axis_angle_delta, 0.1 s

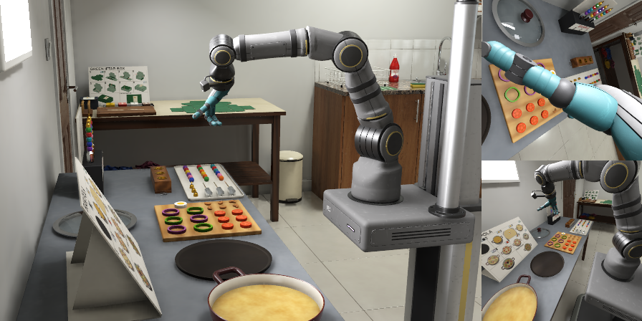R 462 -102 1137, -33 12 -94, 32 -92 -24, 53, tips 101 4 42, 19 68 88, 4 71 94. Base. Camera 749 1400 1424, -21 -95 -24, -98 22 0

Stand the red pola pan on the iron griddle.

position: 5.5 10.5 -6.3; rotation: -0.81 -0.51 -0.30 11.5; thumb: 0.0 0.1 0.0; index: 0.0 0.0 0.0; middle: 0.0 0.0 0.0
